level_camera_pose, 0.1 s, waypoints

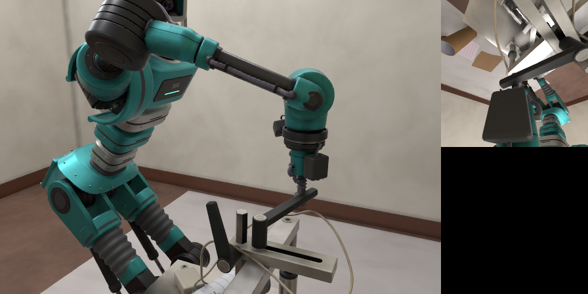R 134 273 593, 1 100 0, -87 1 -49, 40. Camera 1134, 0 29 96, 100 -1 0
R534568398501600500413501451040

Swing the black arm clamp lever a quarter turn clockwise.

R519566398500600500408500461040
